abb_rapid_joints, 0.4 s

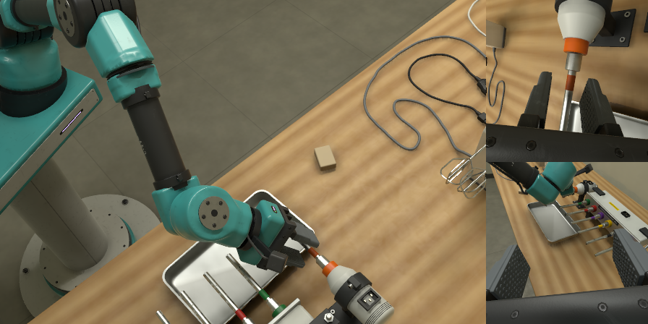R joints 22 3 121 84 51 30, 486 -303 289, 74 64 -21, 67 -67 31, 94. L joints -21 62 76 -92 50 52, 861 11 117, 70 36 -62, -24 -70 -68, 34. Camera 1069 -340 978, -37 43 -82, 85 51 -11
T_ROB_R: MoveAbsJ [22.5,3.2,120.9,84.0,51.0,30.0], vmax, fine, tool0;
T_ROB_R: g_MoveTo 94.0;
T_ROB_L: MoveAbsJ [-21.0,62.2,76.2,-92.4,49.9,51.9], vmax, fine, tool0;
T_ROB_L: g_MoveTo 34.5;

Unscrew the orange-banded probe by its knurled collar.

T_ROB_L: MoveAbsJ [-19.3,67.4,70.2,-98.3,52.9,50.3], vmax, fine, tool0;
T_ROB_L: g_MoveTo 0.5;
